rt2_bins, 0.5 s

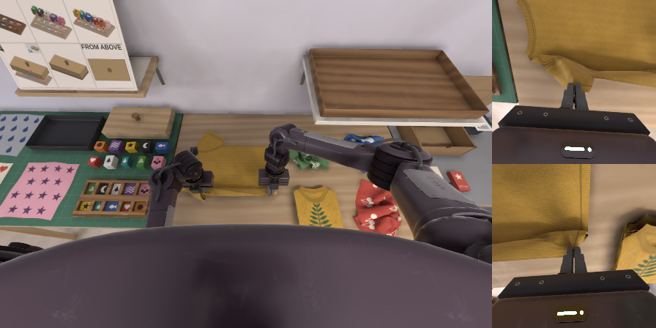R 384 -101 861, -23 0 -97, 0 -100 0, 3. L 377 169 909, 2 -1 -100, -1 -100 1, 3. Base. Head 0 62. Camera 118 0 1603, 47 0 -88, 0 -100 0

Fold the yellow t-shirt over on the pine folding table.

0 136 128 127 128 142 128 255 153 129 122 129 143 128 255 128 128 128 128 128
